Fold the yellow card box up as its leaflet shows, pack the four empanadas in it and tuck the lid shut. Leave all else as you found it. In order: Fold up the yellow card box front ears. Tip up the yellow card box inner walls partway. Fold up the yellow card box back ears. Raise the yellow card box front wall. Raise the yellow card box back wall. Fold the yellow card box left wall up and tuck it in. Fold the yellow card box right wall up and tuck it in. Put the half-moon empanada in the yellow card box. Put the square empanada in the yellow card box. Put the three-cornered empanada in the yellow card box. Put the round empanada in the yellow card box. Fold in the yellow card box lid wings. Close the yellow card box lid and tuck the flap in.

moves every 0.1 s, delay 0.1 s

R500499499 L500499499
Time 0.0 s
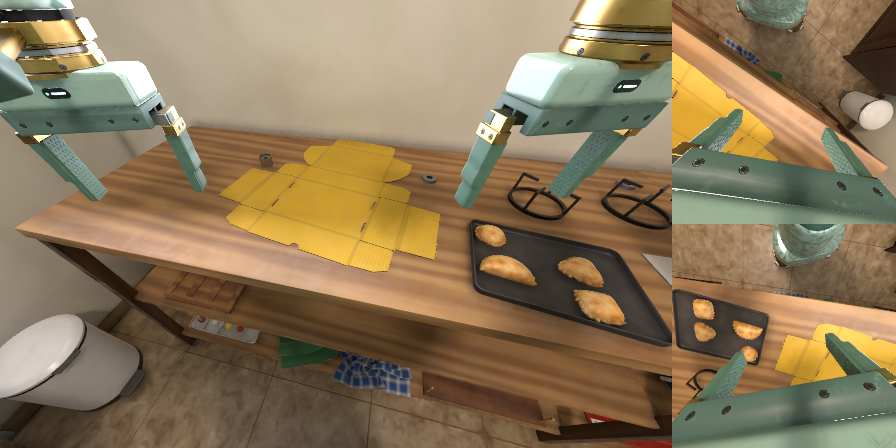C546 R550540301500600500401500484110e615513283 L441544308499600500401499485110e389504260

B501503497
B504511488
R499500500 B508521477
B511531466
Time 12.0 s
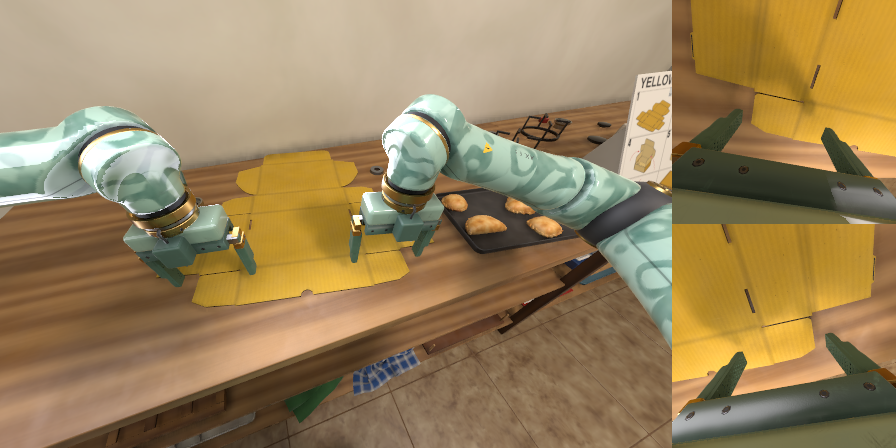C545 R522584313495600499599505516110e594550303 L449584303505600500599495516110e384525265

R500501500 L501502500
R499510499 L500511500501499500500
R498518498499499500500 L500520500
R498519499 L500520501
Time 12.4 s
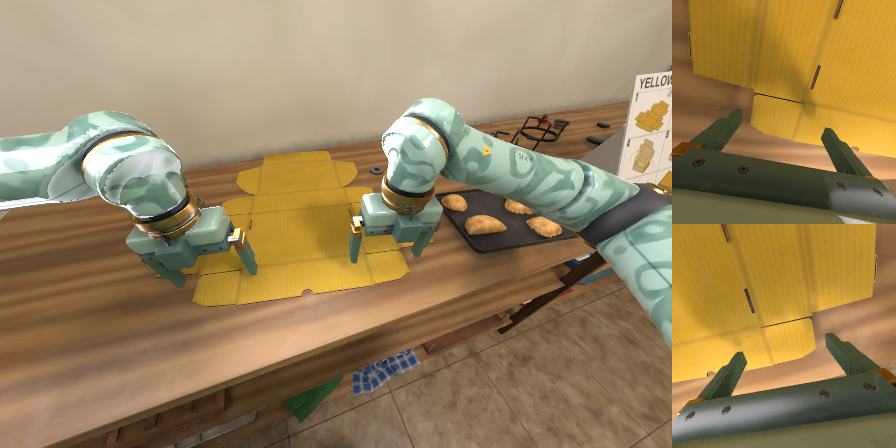C545 R522587313495600499599505516110e594553303 L449587303505600501598495516110e384528266

R499514500 L501515500
R500507499 L500506499
L500505499
hold
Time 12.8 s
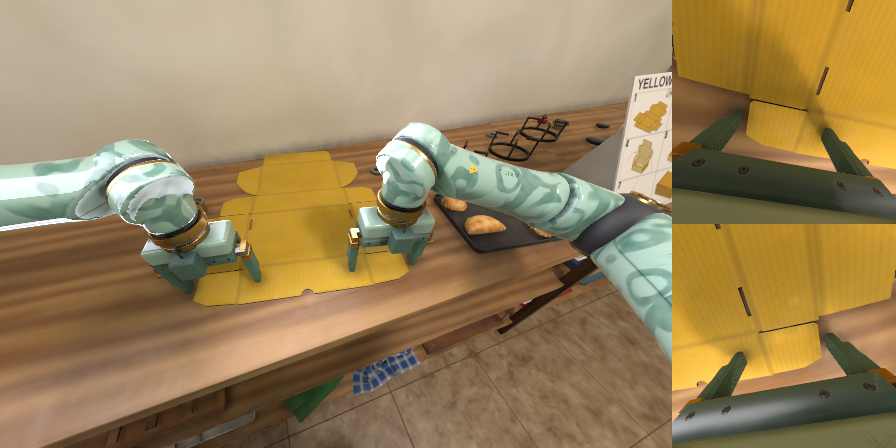C545 R521591313496600499599504517110e593554303 L449592303504600502599496516109e384529267

hold
R494503498 L506503500
R489502497 L511502501e505500505
R490498497 L511498501
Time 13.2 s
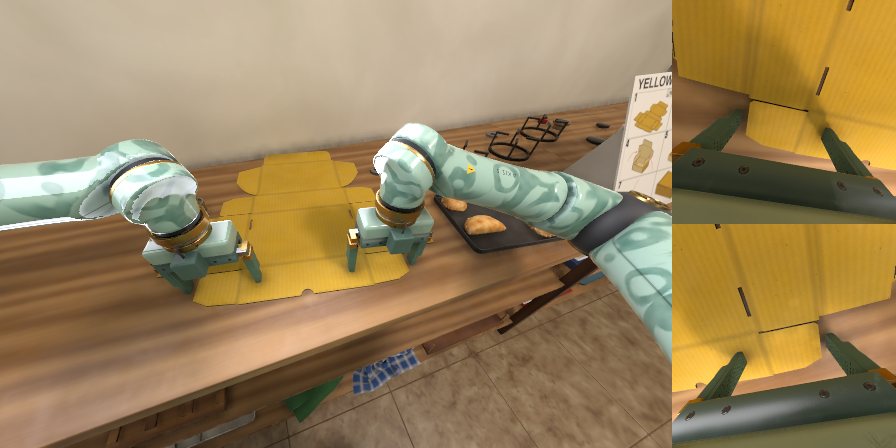C545 R520591313497600499599503517110e591554304 L450592303503600501599497517110e386528269

R495493499 L508493500
R493486499500500502500 L508486500501500498500
R490482498500500501500 L509482501501500499500
R488482497500500500500 L512482501500501500500
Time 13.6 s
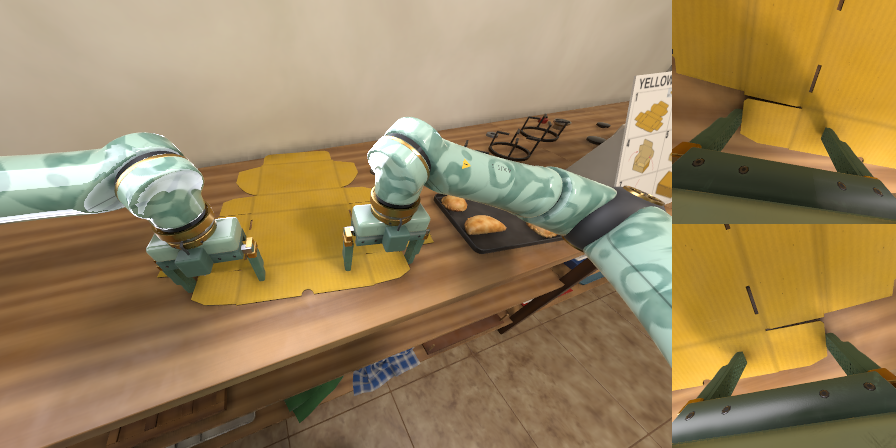C545 R519588313498600499599502516110e590550305 L451588303502600501599498517110e388525269

R486484497500499499500 L513484502500501501500
R488490497 L512490502
R492495498e499497501 L507495501
R502498500500500505500 L497498499501500495500
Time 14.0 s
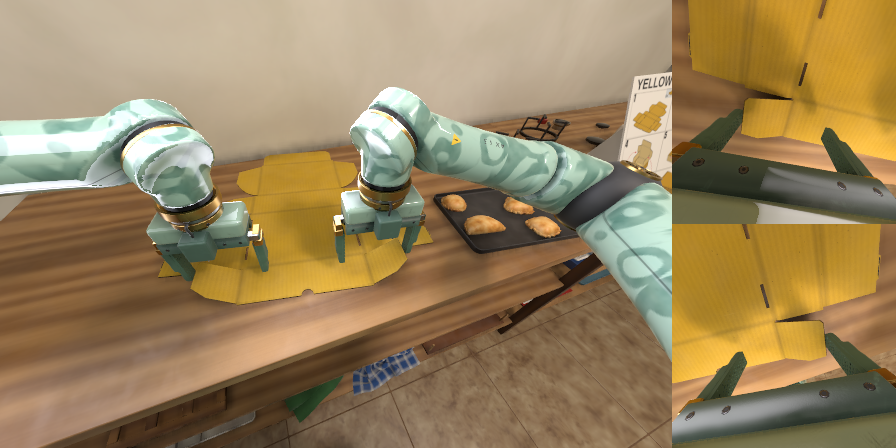C545 R516581312503600500599497516110e585544307 L454582304497600500599503516110e392521272

R512501501500500505500 L489500498
R514511501499500505500 L487510498501500495500
R510522501499500505500 L490522498501500495500
R503523500 L496523499
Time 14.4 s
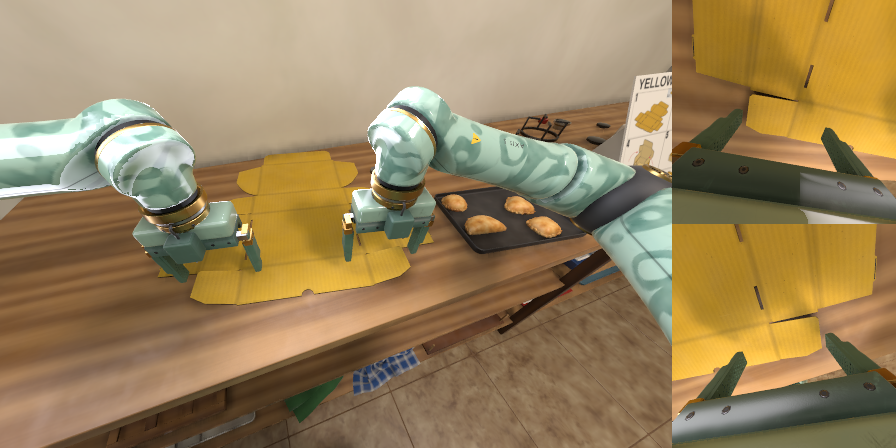C545 R520585313496600499599504516110e593549304 L450585303503600501599497516110e385526267

R498516499500500502500 L502517500500500498500
R494506498500500503500 L507506500500500497500
R492496498499500504500 L509495501501500496500
R491482499499500508500 L509482501502500492500
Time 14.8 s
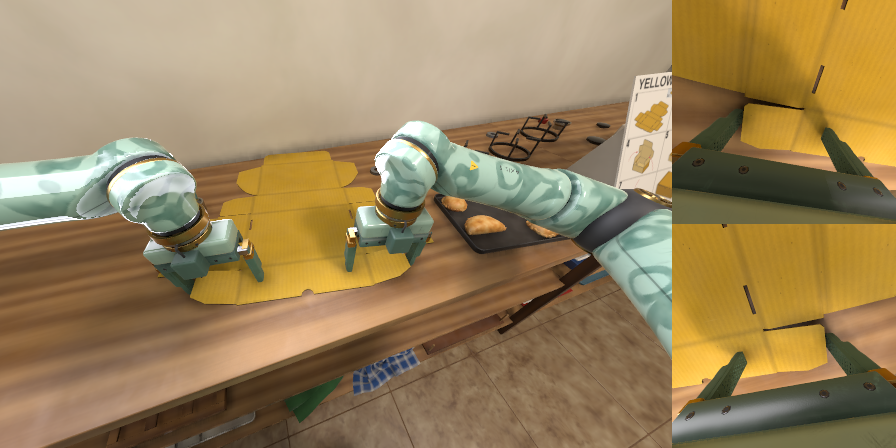C546 R519590312492600498598508516110e593553303 L451591303508600502598492516110e385529267

R490472498499500512500 L510472501502500488500
R489469498498500515500 L511469501503500485500
R491471498497500516480 L510470501503500484480
R492477498497500516500 L508476500502500484500
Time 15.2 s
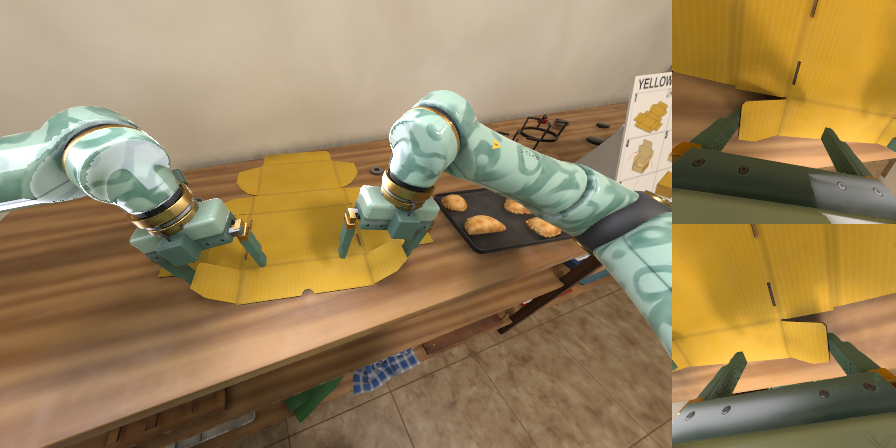C546 R515578312474596495595526515106e596554301 L455579304526597505595474516110e380529261

R491485498498500516460 L508485501502500484460
R486494498498500515460e501524494 L513495502502500485460
R481502497498500514464e495527494 L519502503502500486460e496513496
R477509496498500511500e491527495 L523508504502500488475
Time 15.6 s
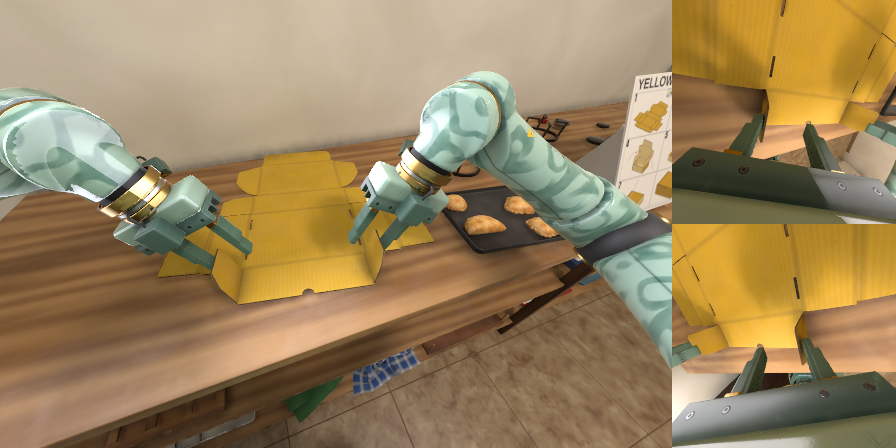C545 R510573311453588492587548514037e597563298 L460574305547588508587453514036e377535258

R475514495499500509495e488525496 L525513503502500490490
R477519496499500506500 L523518503501500494500
R480521497 L520521503
R486520497 L514520502
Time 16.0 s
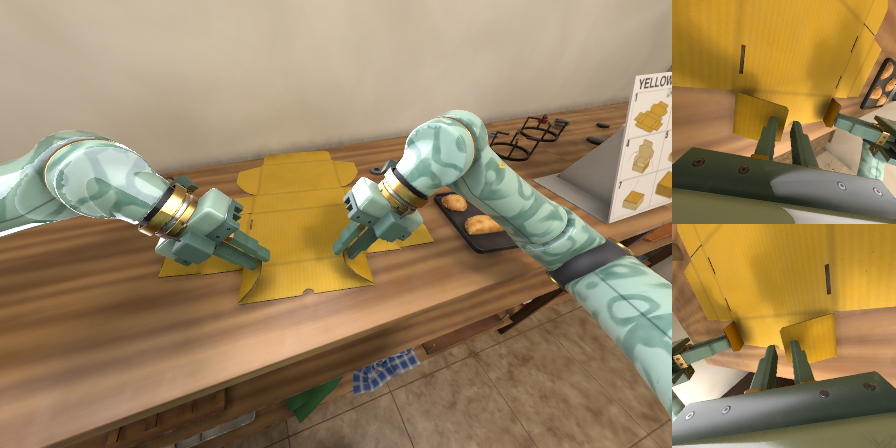C546 R500580309443582490581558513020e591572297 L471580307557582510581442513020e380541262

R492517497 L508516500
R496510498 L504509500
R500501499 L501502499
R504489500501500498500 L496489499500500502500
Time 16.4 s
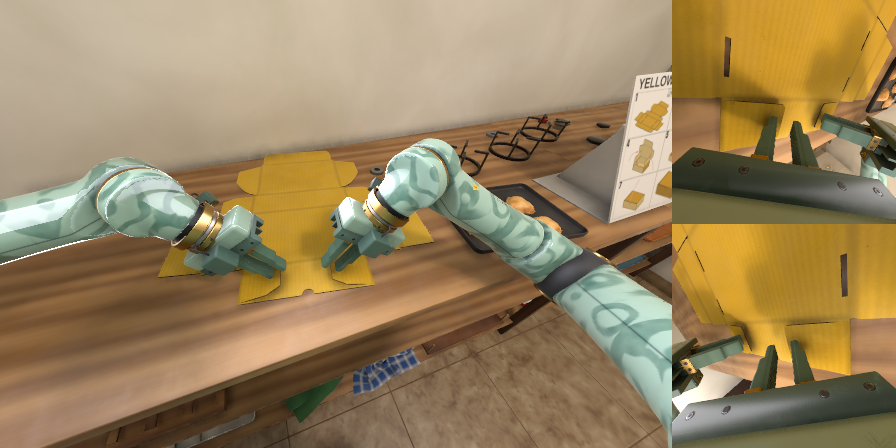C545 R497586309443581490580558513020e590575296 L474586307557582510581442513020e381543264

R509478501501500495500 L491478498500500505500
R518473502501500492500 L483473496499500508500
R525472504502500488500 L476473495498500512500
R527474504502500486500 L473475495497500514500
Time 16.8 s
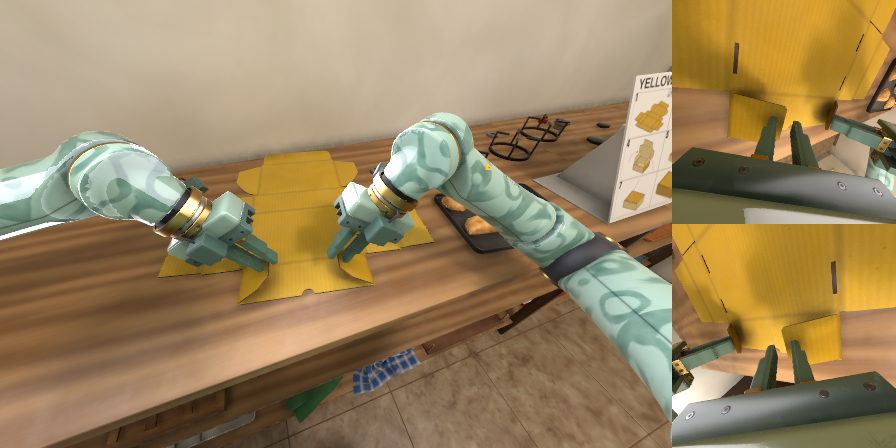C545 R503577310451587492586550514020e592562301 L468577306549587509586450514020e380534263

R527478506502500486524 L472479497497500515525
R531487517501500490500 L465487506498500511500
R536495530500500494540 L457495517499500506540
R534504537501500493527 L456504525499500507526
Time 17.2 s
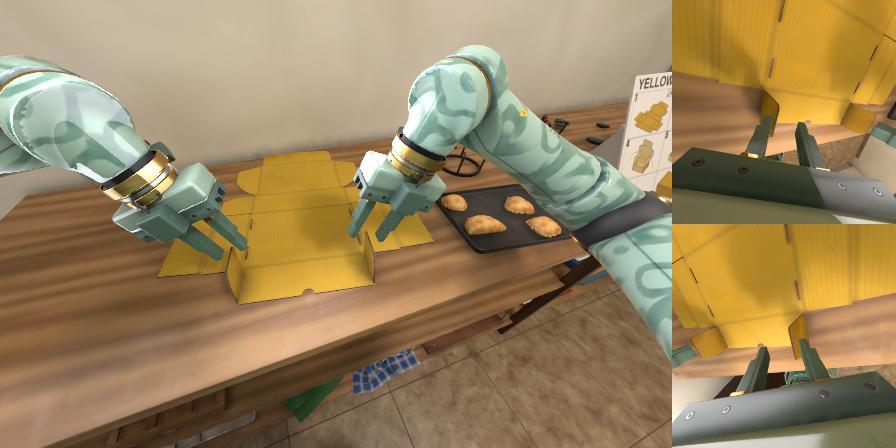C545 R516569316466594494593534515058e598550301 L454570307533594506593466515058e378527259

R529511539502500490529 L460511529498500510537
R527517542503500486500 L462516532498500514500
R525521541503500485513 L464521533498500516513e515490516
R526525535502500487500 L465525526498500513500
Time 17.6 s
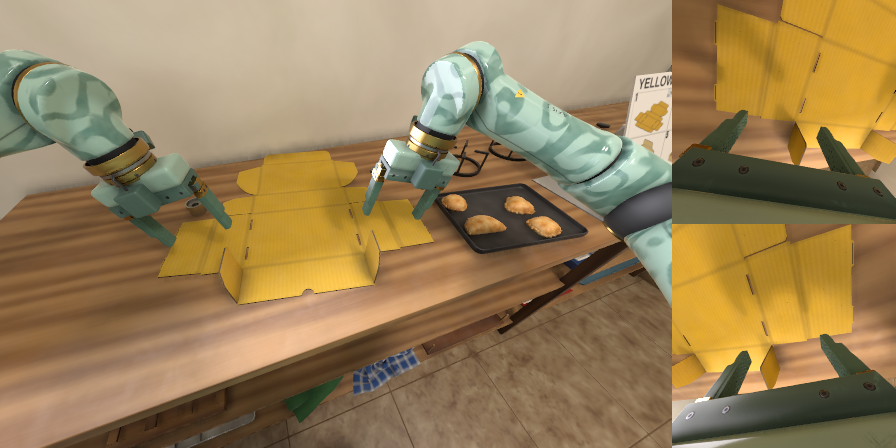C546 R528575334483598496597518516109e598543302 L436575320518598503597482516109e382524263

R526526526502500490500 L467526517499500510500
R516516513502500494500 L479517508500500506500
R505505504 L493505502
hold
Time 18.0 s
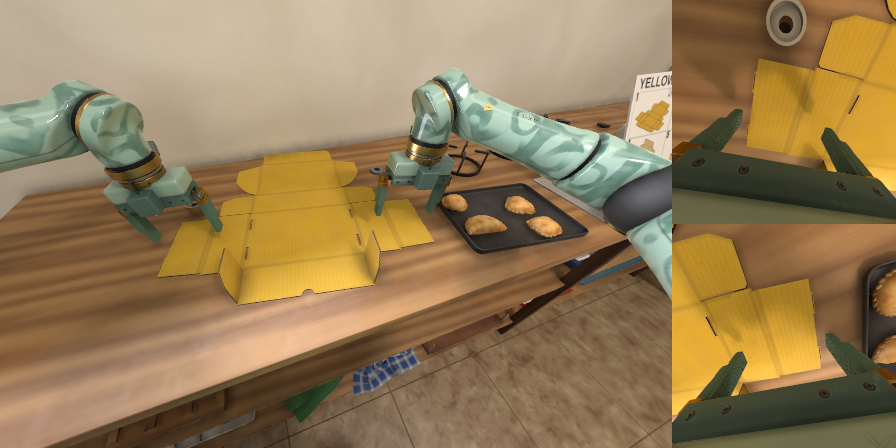C546 R537584343495600498599506516110e598543302 L425584327506600501598494516110e383525265

R500500499
R500502499 L500502500
R500511500501499500500 L499511499500500501500
R500519501 L499520499
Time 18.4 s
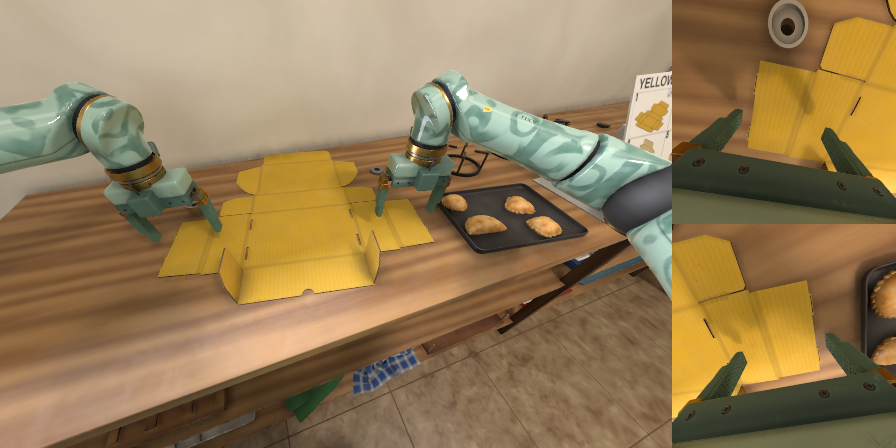C545 R537585343495600499599506516110e598544302 L425585327506600501598494516110e383526265

R499518501 L501520500
R497513500 L503513500
R494506498501500500500 L507506500
R490503498 L510503501
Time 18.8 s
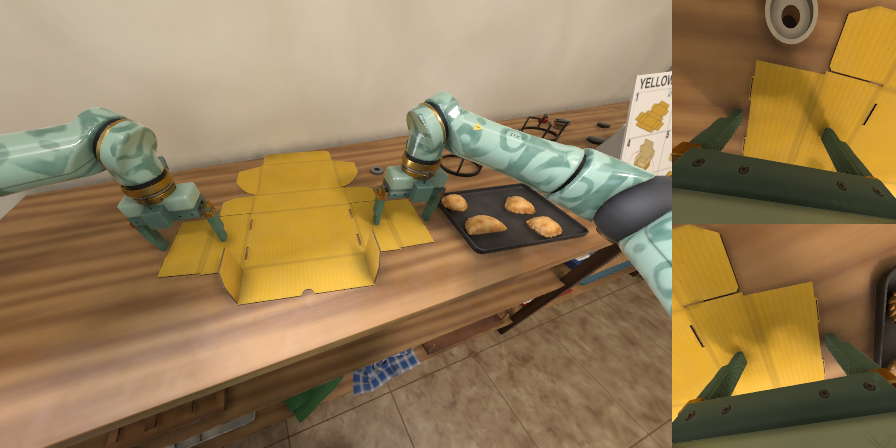C545 R536591344495600500599505517110e597547302 L425592327504600502599496516110e384529267

R491499499 L510499501
R495494499 L507494501
R495487498500500501500 L507487500500500499500
R492482497500500500500 L508481500500500500500
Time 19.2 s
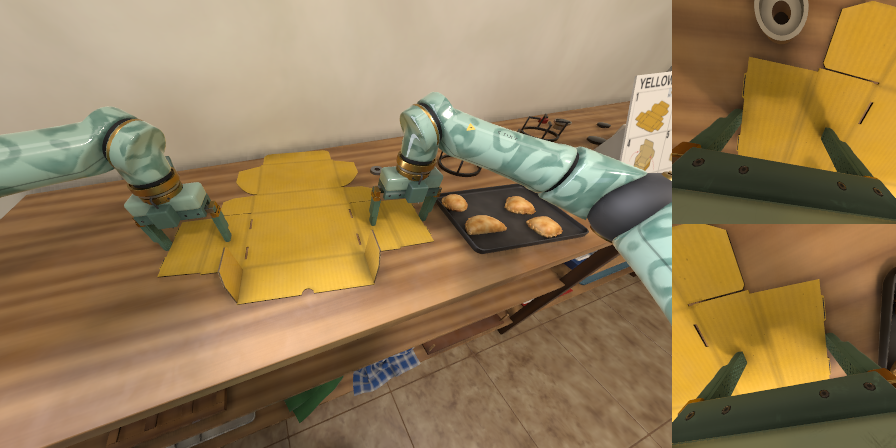C546 R535590344497600500599503516110e596545302 L427590327503600501599497517110e385527267

R488480497500499499500 L512481501500500501500
R486481497500499498500 L514482501500500502500
R487488497 L513488501500501500500
R492494498 L509494501
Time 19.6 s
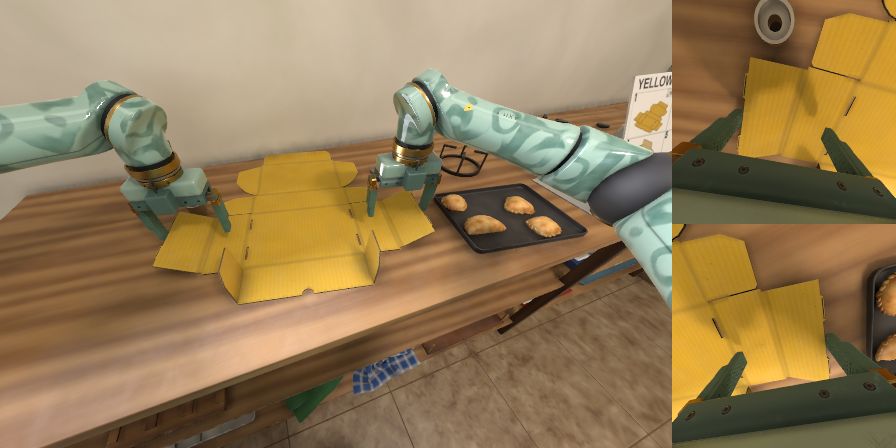C545 R532582343502600501599498516110e591539305 L430582328497600500598503517110e389522270

R502497500 L499496499
R511499501499500505500 L489498498501500495500
R515512502499500506500e517517492 L485511497501500494500
R513526501500500505500 L487526497501500495500
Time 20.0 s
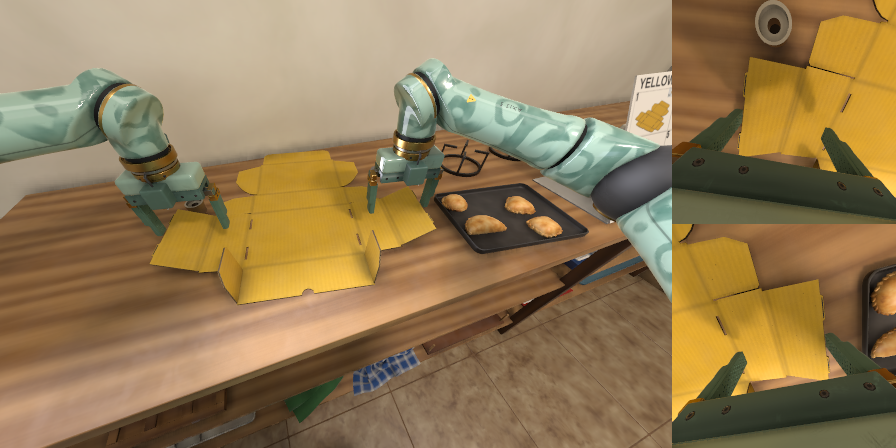C546 R534581344498600500599502517110e595542303 L427581327501600501599499517110e385524266

R506528501500500503500 L494528499
R499520500 L501520500
R494510498 L507510500
R491503497 L509502501500500499500
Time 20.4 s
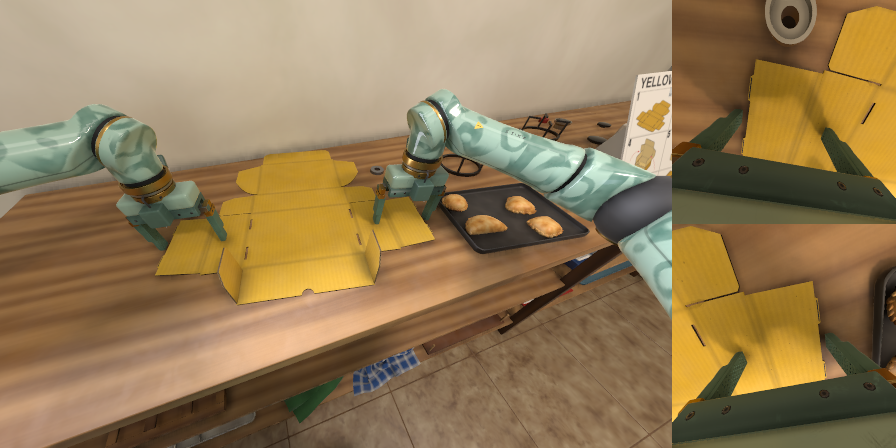C545 R536591344495600500599505516110e597547302 L425591327504600501598496517110e384529267

R491495498499500504500 L508495501500500496500
R494486499498500507500 L506486501501500493500
R493476498499499510500 L508476501502501490500
R489472497499499512500 L510471501503501488500
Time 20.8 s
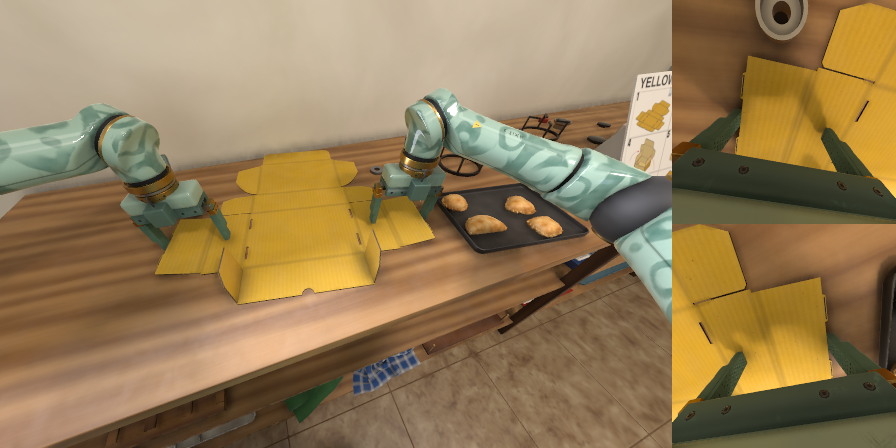C546 R534587343490599499598510516110e598546301 L428587327509600501598490517110e383528265

R486474497498499512500 L514472502503501487500
R483475497498500512500 L517475503502500488500
R479478496498500512500 L520478503502500489500
R480482496498499511500 L520481503502500490500
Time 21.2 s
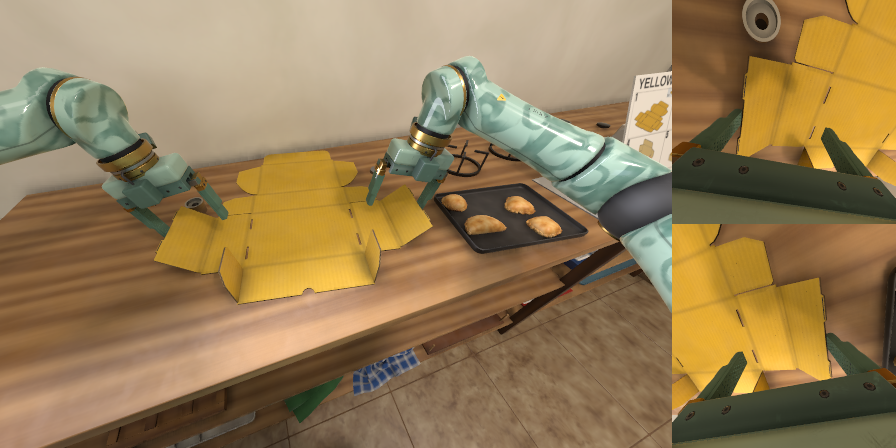C545 R529575343474596496595527516110e597546302 L433576328526597505595474517110e382527264

R486488497 L514488502501501493500
R495496499 L506496500
R508508501500500497500 L492508498500500504500
R520517502501500491500 L480517496499500509500
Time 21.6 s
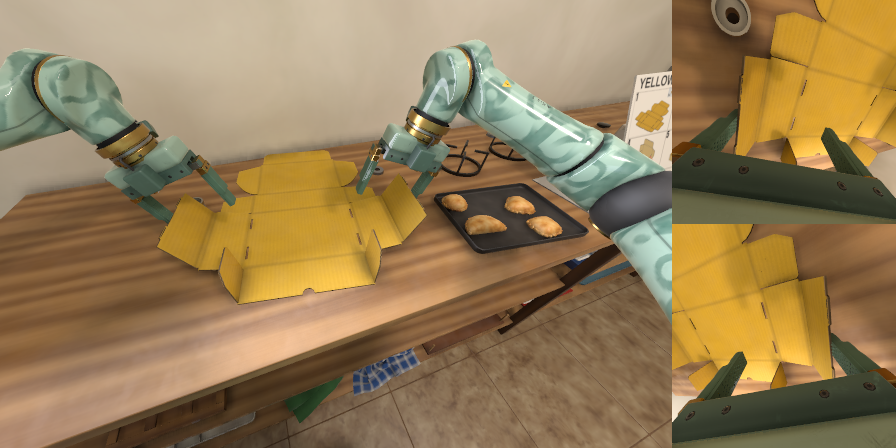C545 R525572342468595495593533516110e597546302 L437573329532595506593468515110e382528264

R527520503502500488500 L474520495498500511500
R527517504502500488500 L472517495498500512500e499494497
R521505503502500491500 L479505496499500510500
R512492503502500493500 L488492500499500507500
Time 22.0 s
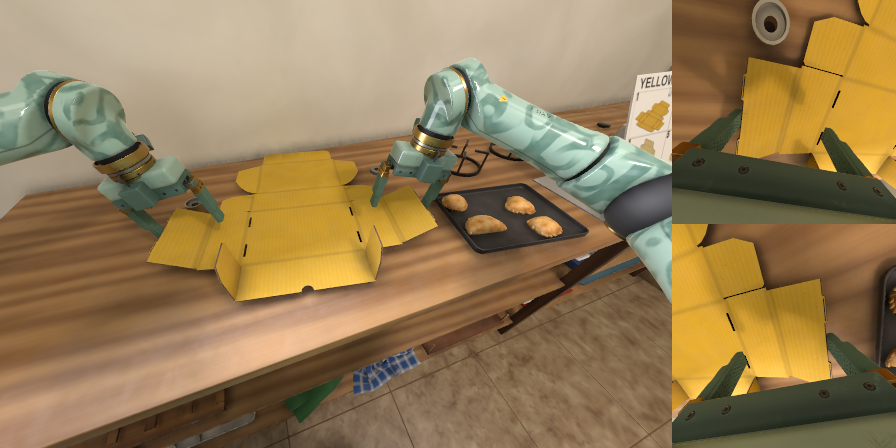C546 R536581344484599497597516517110e600544301 L426581327516599503597484516110e381526262

R495480512501500494500 L501481513499500507500
R479475523501500493500 L512476528499500507500
R470482530501500495500 L520482538499500505500
R465491532501500497500 L524492541
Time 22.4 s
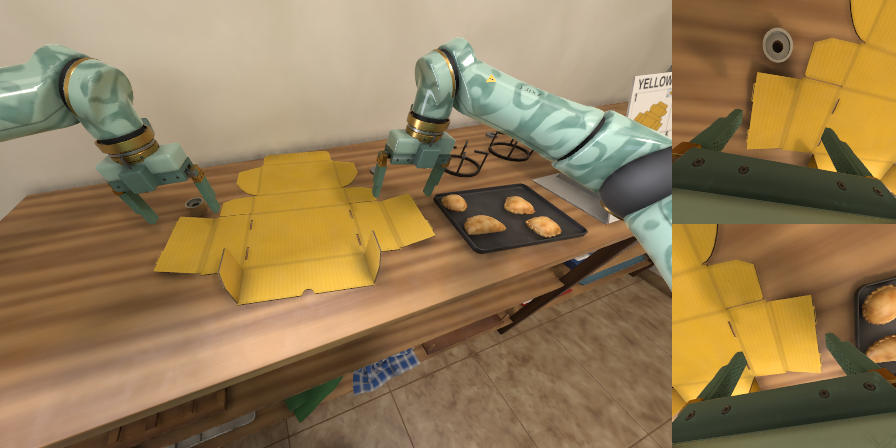C546 R531572351493600499598507517110e586534307 L428573335506600501598494516110e393520273

R465502531 L524503540
R467512529 L522512538
R474526524 L517526531
R482535518 L512535523
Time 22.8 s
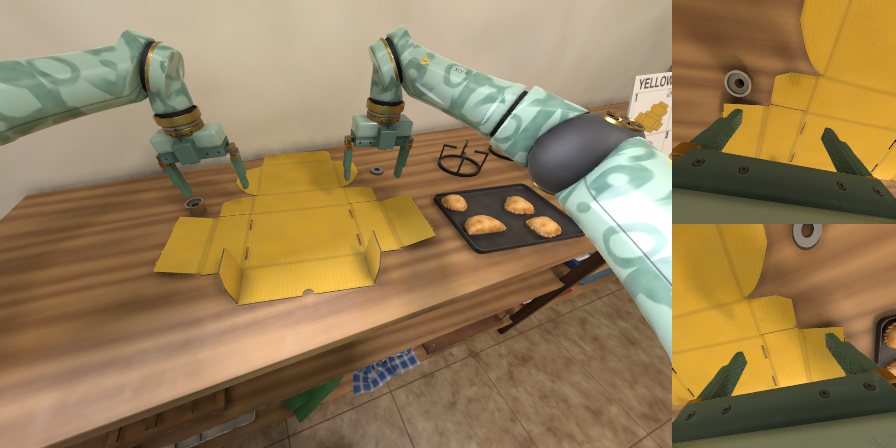C546 R517575364495600499598505517110e564534311 L437576352505600500599495516110e412524285

R490525509 L506526513
R497508502
hold
L500499499
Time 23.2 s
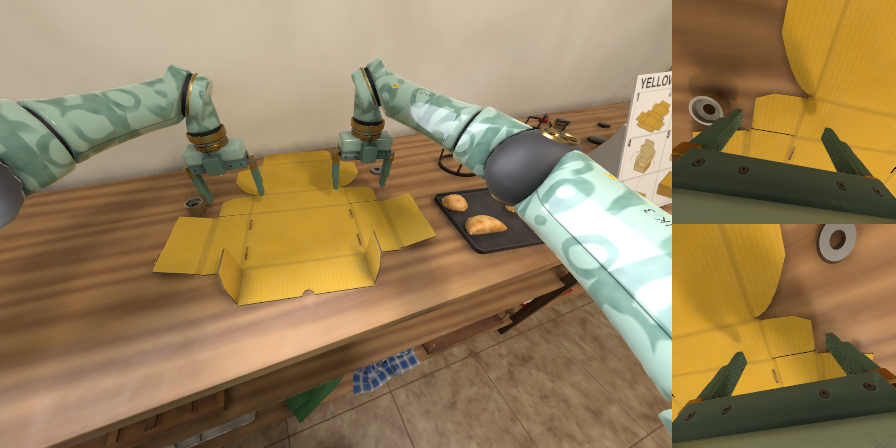C546 R513584368495600499598505517110e560537311 L439584357505600501599495516110e416528287

hold
R500500500
R499505499 L501505498500499500500
R498516499500501500500 L502516497
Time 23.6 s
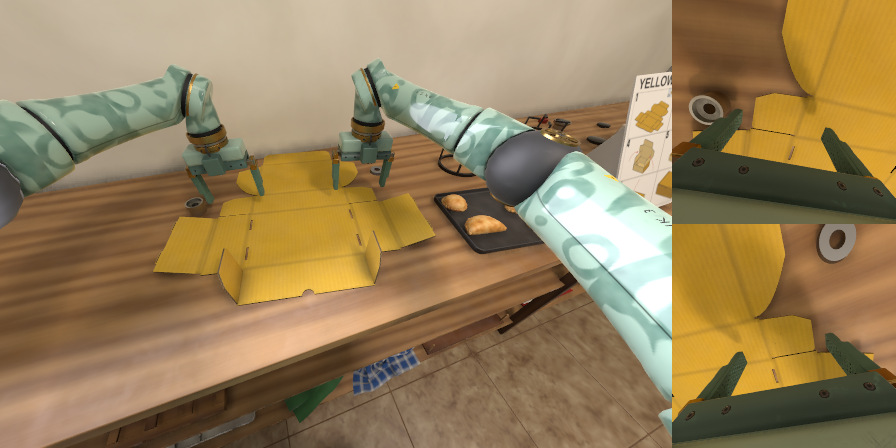C546 R513584368495600500598505517110e560538311 L439585357505600501599495516110e415529287

R497521499e498517500 L503521498
R497516499 L503516499
R496509498 L505508500
R492504498 L509505500
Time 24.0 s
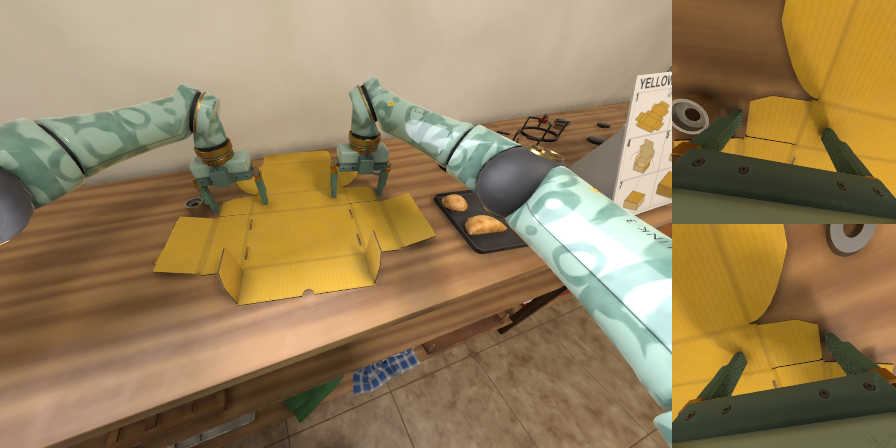C545 R512591368495600500599505516110e559543311 L440591357504600501598495517110e415532288

R490501498499500501500 L512502500
R492497498 L509497501
R494491499 L507491501500500498500
R493484497500499501500 L509485500500501499500
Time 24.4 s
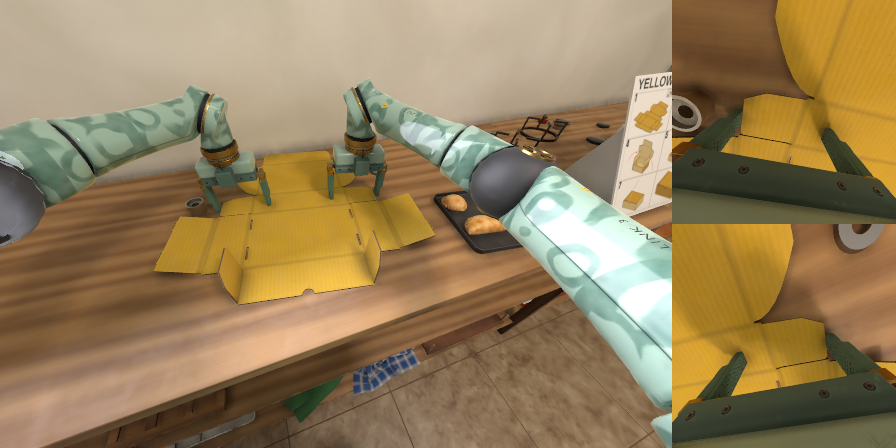C546 R510591367496600499599504516110e557542311 L442591357503600501598497518110e417531288

R490480496500499499500 L511481500500501500500
R487481496500500498500 L514481500499500501500
R486486497500500499500 L513486501499500501500
R489492497 L511493501
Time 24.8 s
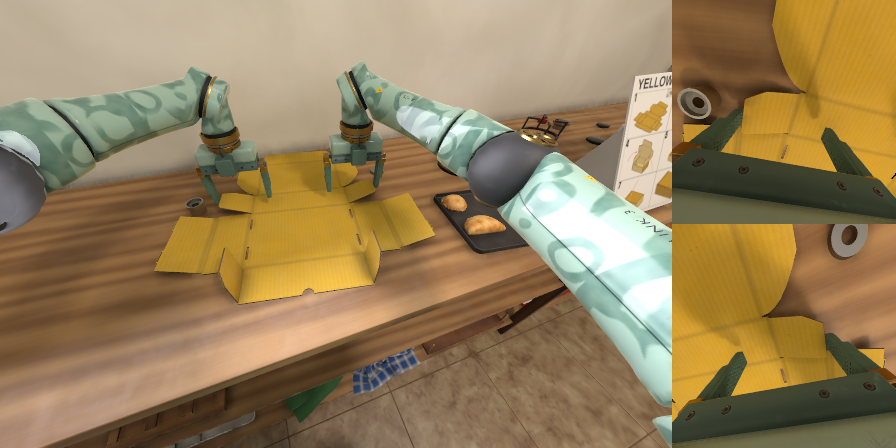C545 R508583367501600500599499516110e552536311 L444583357498600500598502517110e423526289

R497497499 L503498499
R507498500499499504500 L493498498501501496500
R513505501499500505500 L487504497501500495500
R513517501499500505500 L488516497501500494500
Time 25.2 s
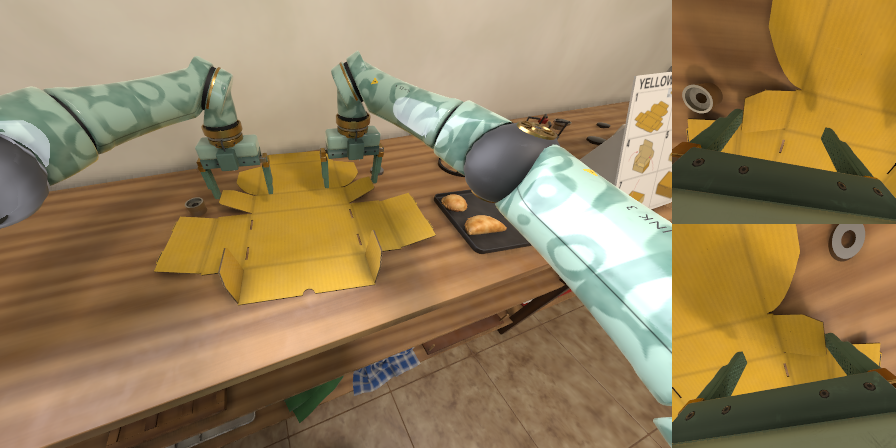C546 R510581367499600500599501517110e556536311 L443582357500600500599500517110e419526288

R507524501499500504500 L494524498
R500521500 L500521500500500498500
R496511498500500502500 L504511500500500498500
R493500497500500503500 L507500500501500497500
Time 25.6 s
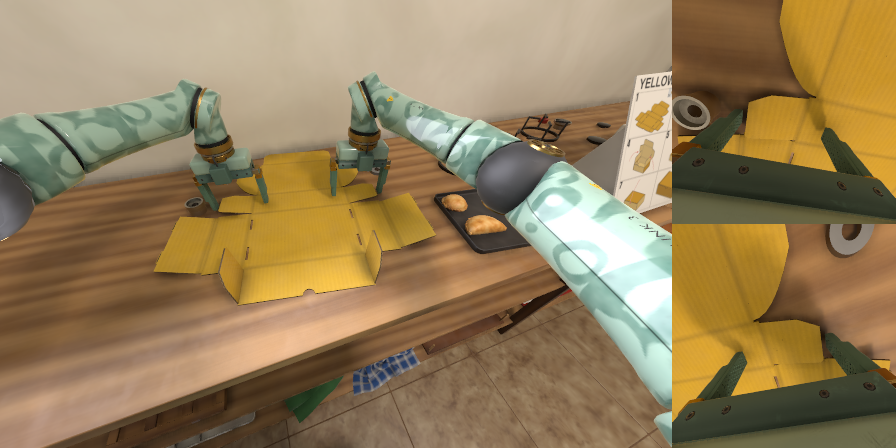C546 R511591367495600498599506516110e559542311 L441591356505600500598495517110e416532287

R491488498500500506500 L509488501502500494500
R491477499499500510500 L509476501502500490500
R489469497498500514500 L512469500502500486500
R489468497497500516500 L511468500502500484500
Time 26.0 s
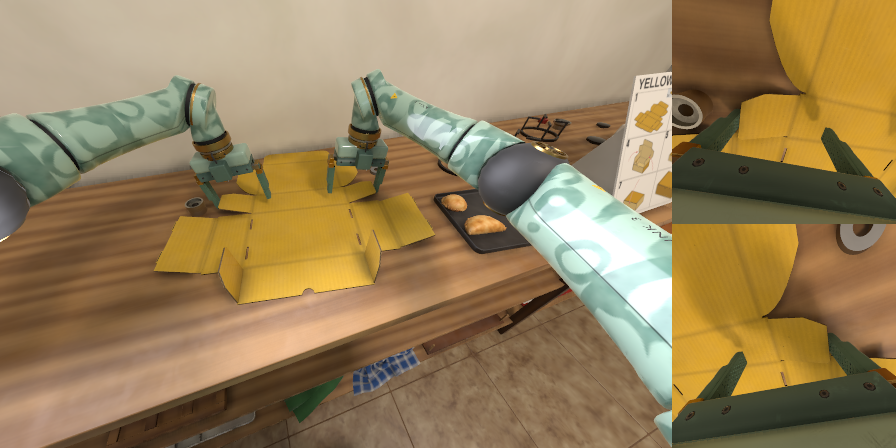C545 R508584367483599497597517516110e561540311 L444584357516599503597484517110e413530286

R491473498497500516480 L510472501503500484480
R492480498498500516500 L508479501503500484500
R489490498498500515460 L511489501502500485460
R484498497498500514460 L515498503502500486460
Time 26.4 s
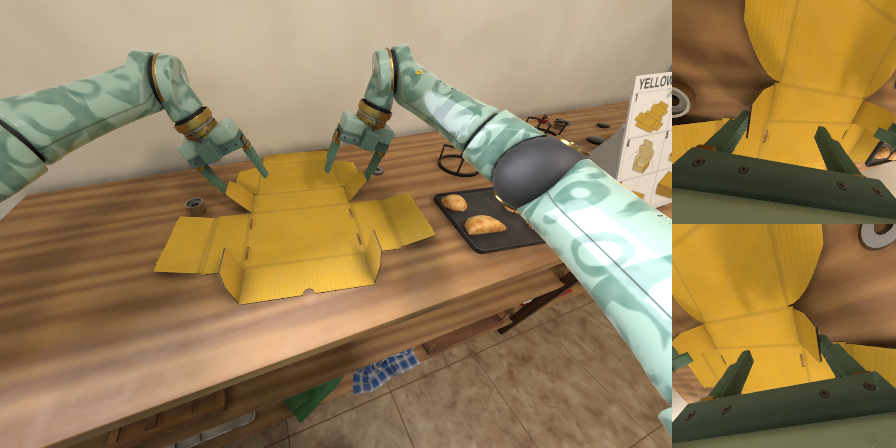C545 R504574366460592494590540515077e565541311 L448574358539592507590460516077e408531285

R479505496498500513462 L520506503502500487462
R476511496498500511500 L524511503502500489500
R475516496499500508495 L525515503502500492495
R478520496 L522520503
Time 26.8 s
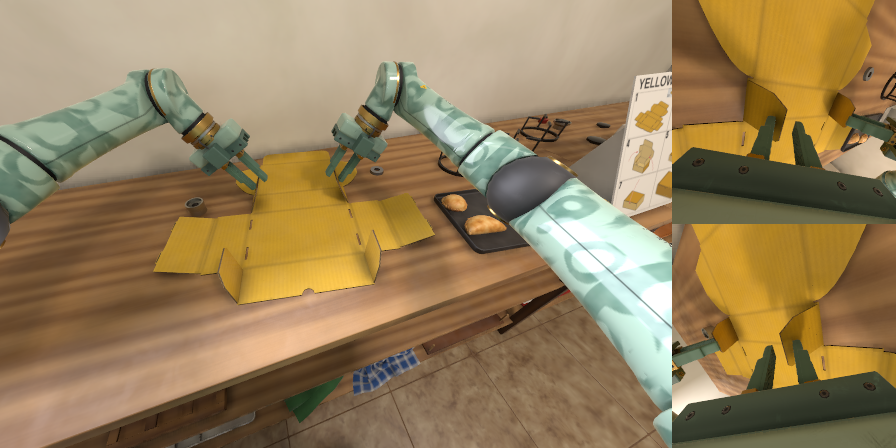C546 R494577365445583490582556513020e563548310 L458577359555583509582444514020e409538285

R484521496e489517498 L517521502
R490519497 L511519501
R494513498 L506513500
R497506499 L503505500
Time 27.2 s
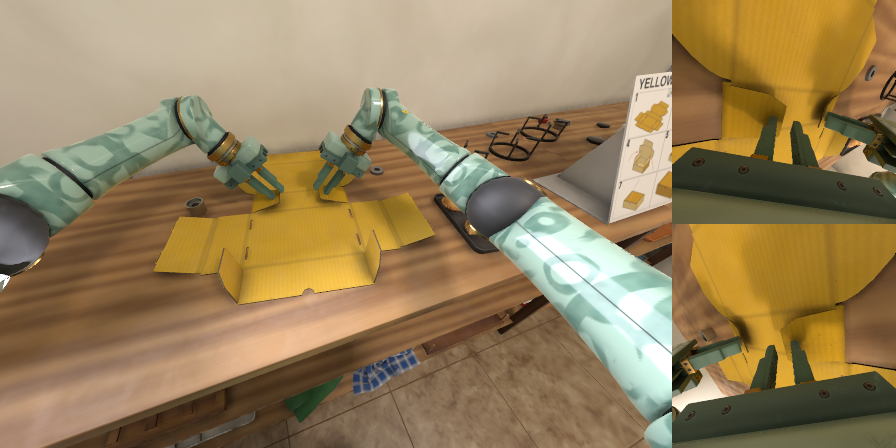C546 R488585364443582490581558513020e559554310 L465586360556582509581443514020e411543286

R502495500500500499500 L499495499500500501500
R506484501500500497500 L494484498499500503500
R514475502501500494500 L486474497499500506500
R522471502502500490500 L478471496499500510500
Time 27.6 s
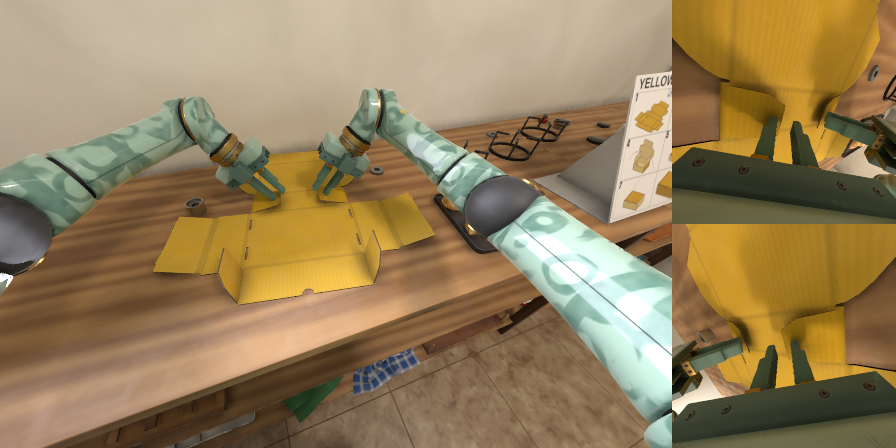C546 R490582364446584491583555513020e560549310 L463582360554584509583446514020e411538286

R526472503502500487500 L474473495498500513500
R527475504502500485500 L474476495497500515500
R526480493505492487521 L483480484495493513524
R525486473509479491500 L498485465491480509500
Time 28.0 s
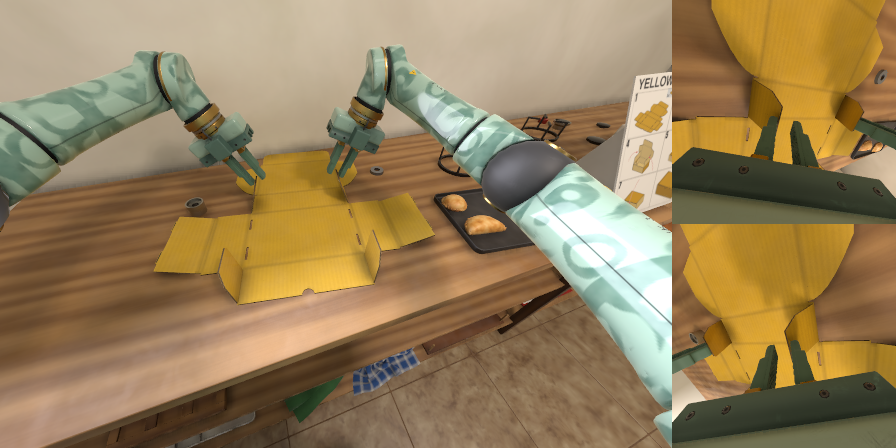C546 R501571365463593494591537517020e563537311 L452571358536593506591463517020e410526284

R523492460510470494535 L510490451489470505540
R521494456510466495500 L515492448488466503521
R517495457509464495512 L518495451487463502521
R512497457508462495500 L521498454487460501500
